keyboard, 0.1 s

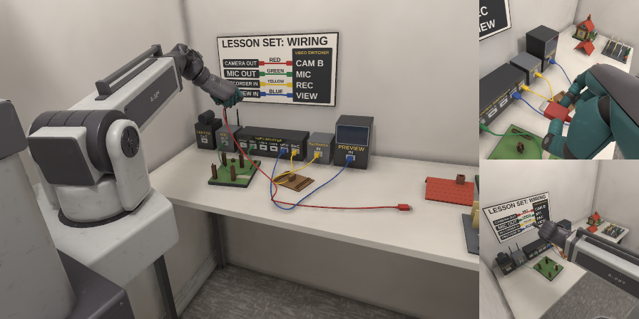R -59 313 1095, 10 89 44, 96 3 -28, 1, tips 18 32 104, 18 64 105, 7 33 70, -8 29 64, -17 31 56. Base. Camera 596, -3 43 90, 100 8 0

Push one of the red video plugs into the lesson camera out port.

> x1
